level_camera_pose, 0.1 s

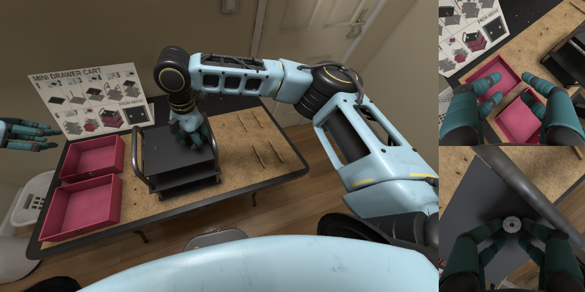R -86 367 281, 0 100 0, 86 0 -52, 26, tips 18 -21 131, 19 21 131, -19 19 131, -19 -19 131. L -479 318 258, 23 82 52, 91 0 -41, 30, tips 19 22 131, 19 -24 131, -19 -23 131, -19 22 131. Base. Camera 596, 0 82 58, 100 0 0
R479592320500600500586500448026t500500500i500500500m500500500r500500500 L380580314523582552591500459030t500500500i500500500m500500500r500500500 B500500500

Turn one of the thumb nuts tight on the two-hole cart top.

R478592320500600500585500447009t500506498i500489496m500492497r500508497 Lm500499500
